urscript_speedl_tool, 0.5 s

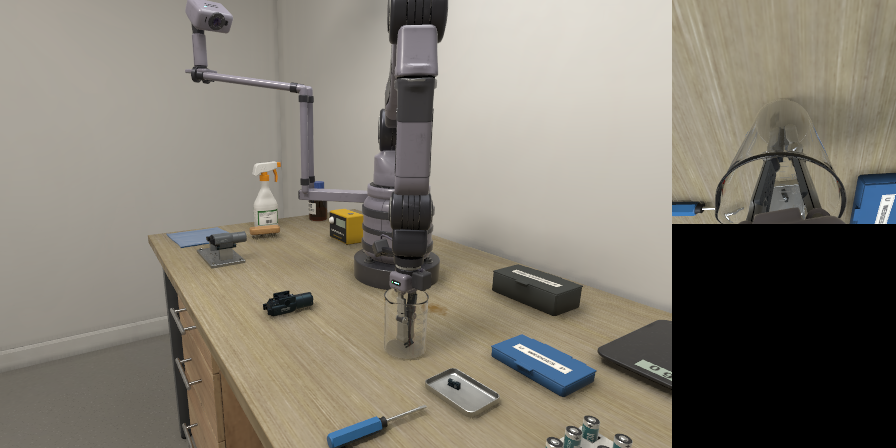R 113 337 641, 0 100 0, 75 0 66, 2. Camera 371, 0 24 97, 100 0 0

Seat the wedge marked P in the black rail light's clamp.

speedl(in_tool([0.000, 0.000, 0.002, 0.00, 0.00, 0.00]), a=5)
rq_move(222)
